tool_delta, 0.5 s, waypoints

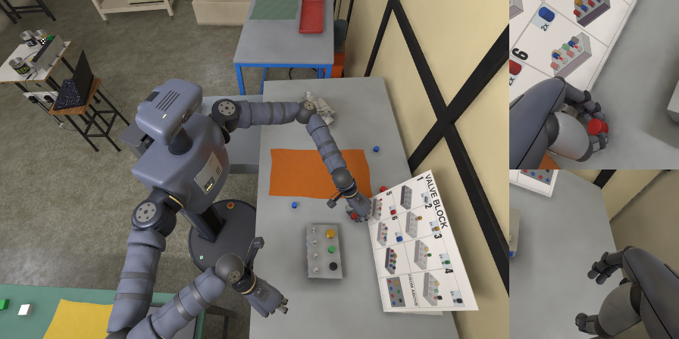R -36 878 78, 0 100 -1, 82 0 -57, 50, tips 15 14 124, 24 79 125, 7 79 125, -10 40 66, -22 39 60. L 311 1051 391, 0 100 0, -78 0 63, 15, tips 15 -30 124, 24 -58 125, 6 -61 125, -9 -40 61, -21 -39 55. Base. Camera 1919, -8 85 52, 100 10 0

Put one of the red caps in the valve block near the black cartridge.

R500500500500500499499t500501500i500500500m500500500r500500501l500500500 L503500437500500500486t501490497i499505499m500506498r499499496l500499496 B500500500
